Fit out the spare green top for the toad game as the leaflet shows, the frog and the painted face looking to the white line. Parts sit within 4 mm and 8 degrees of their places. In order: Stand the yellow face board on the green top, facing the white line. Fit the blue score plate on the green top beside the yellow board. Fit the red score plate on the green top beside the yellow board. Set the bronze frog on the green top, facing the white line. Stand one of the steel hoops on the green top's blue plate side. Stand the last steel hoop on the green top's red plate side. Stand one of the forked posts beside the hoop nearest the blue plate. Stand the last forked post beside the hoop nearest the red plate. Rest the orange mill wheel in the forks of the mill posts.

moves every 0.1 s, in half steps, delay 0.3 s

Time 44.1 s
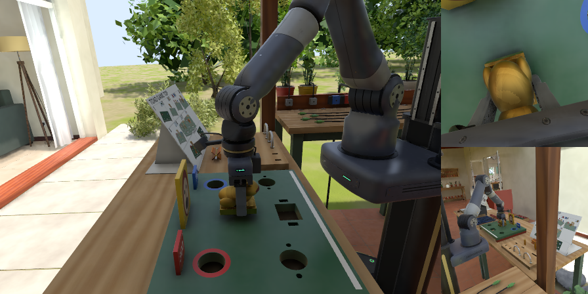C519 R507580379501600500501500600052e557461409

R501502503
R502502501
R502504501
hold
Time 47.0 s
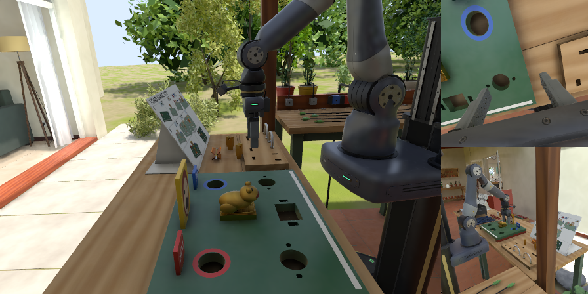C519 R521558433500600499500501600081e583443437

R526500606503500499503
R523502606
R523502606500500500503
R523500606
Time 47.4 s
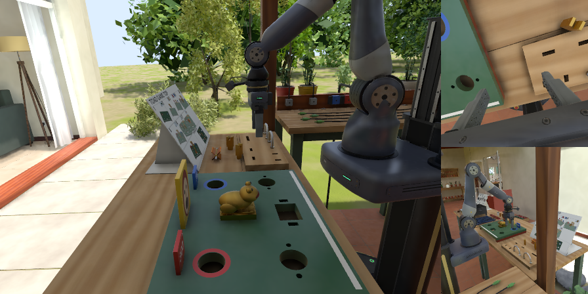C519 R527558456500600500500500600087e587442443

R524500605503500499503
R524500605503500499500
R525502607503500499503
R524502609
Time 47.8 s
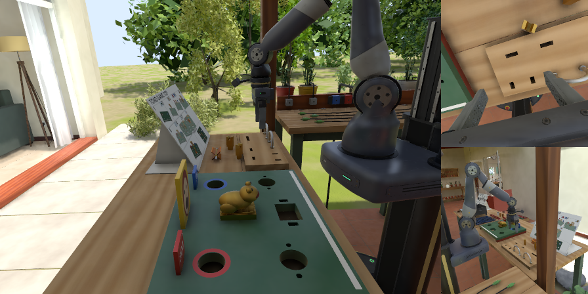C519 R533558479500600499500501600093e587442450

R523500606500500500503
R523500606
R525504607503500499503
R523508606503500499500
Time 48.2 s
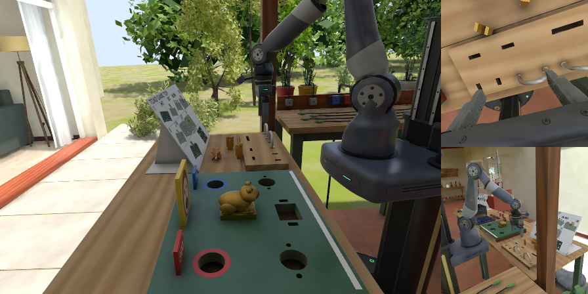C519 R539559502500600499500501600099e586444460

R523512604
R522522594
R518532576
R510534543
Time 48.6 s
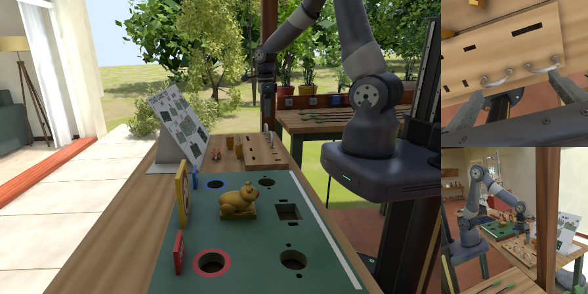C519 R545560525500600500500500600102e584449472

R504530516
R501518503
hold
hold
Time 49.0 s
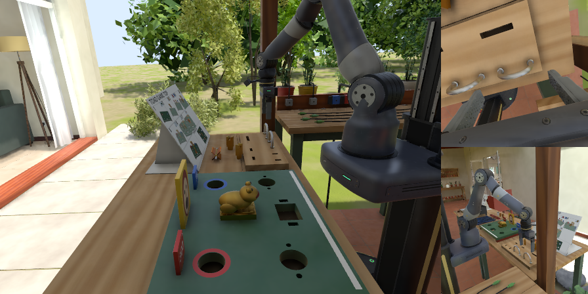C519 R548567536500600500500500600102e582454481

hold
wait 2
R500500496
R499500495
hold
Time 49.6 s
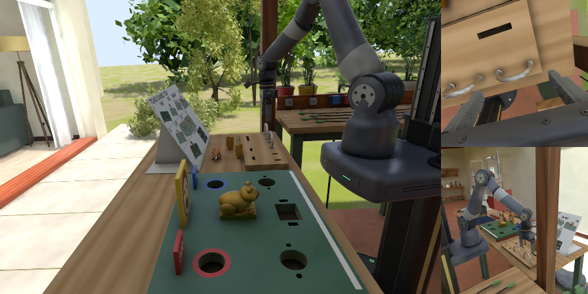C519 R548568536500600500500500600102e582454482

hold
hold
R502514501
R502532501502500501495
R502556501
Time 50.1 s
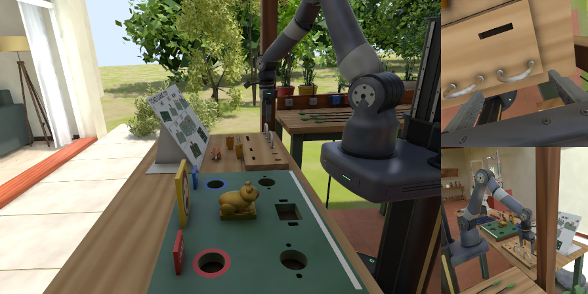C519 R547568535500600500500500600102e581454481

R503570499500500500497
R501566498
R500550500
R500530500
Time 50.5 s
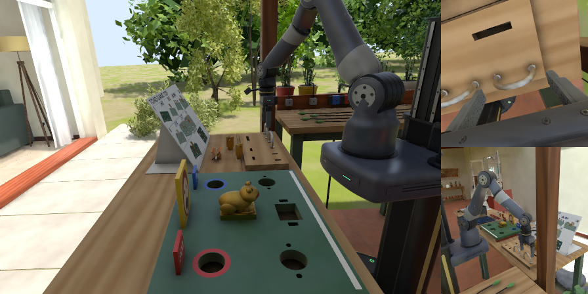C519 R548579535500600500500500600094e578459487

R501514498
hold
hold
R500498500500500500460
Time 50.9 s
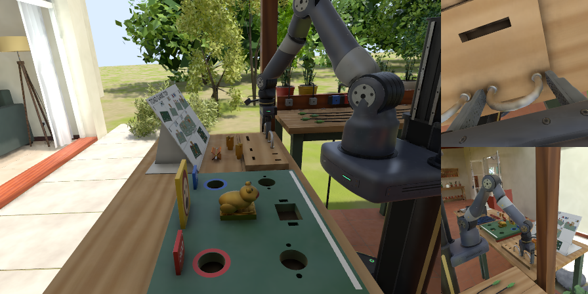C519 R548587536500600500500500600094e576463491

R500498500500500500460
R501498498500500500460
R501498498500500500460
R500498500502500501490
R500498500502500501490
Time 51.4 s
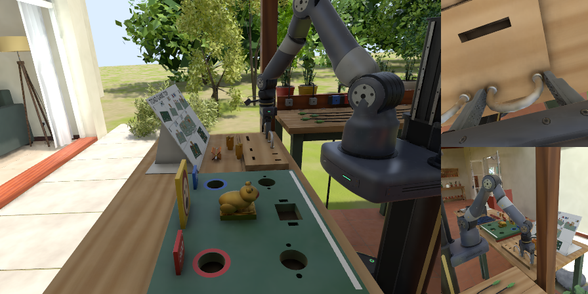C519 R547587536500600500500500600082e576463491

R501500498500500500490
hold
R501496498
R501486498
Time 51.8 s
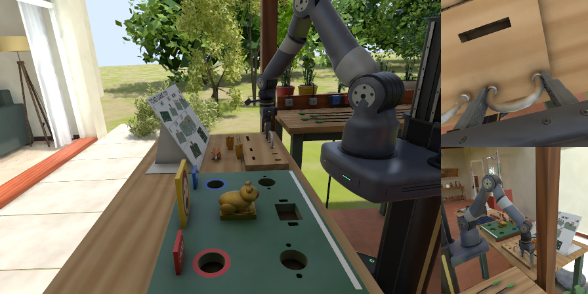C519 R547587536500600501500499600081e576463490

R500468500
R499442497
R499418490
R497406473
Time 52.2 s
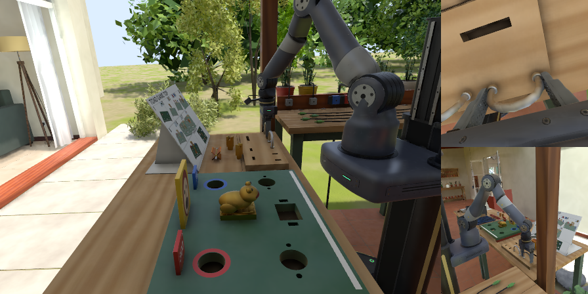C519 R548584536500600501500499600081e577461489

R494408455
R490424434
R489442417
R488464405
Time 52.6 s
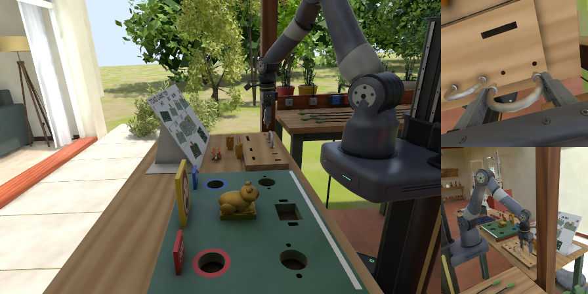C519 R547565530500600501500499600081e583451477

R485480399
R485492396
R485498396
R486498394
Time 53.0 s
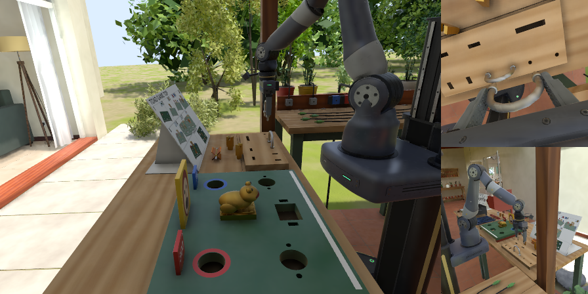C519 R543556510500600501500499600081e588444462

R486498394
R486500397
R486500397
R485500396
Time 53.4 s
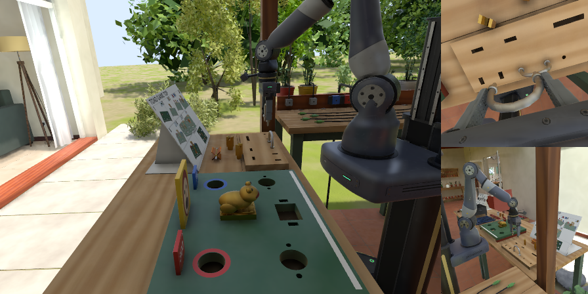C519 R540556487500600501500499600081e592441451

R485500396
R485500396
R485500396
R484500398
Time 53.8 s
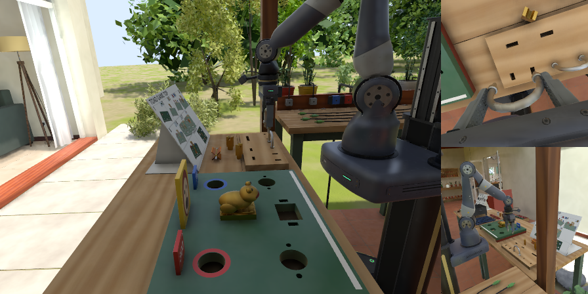C519 R536556465500600501500499600081e595440444

R485500396
R485504396
R484512398
R483528402
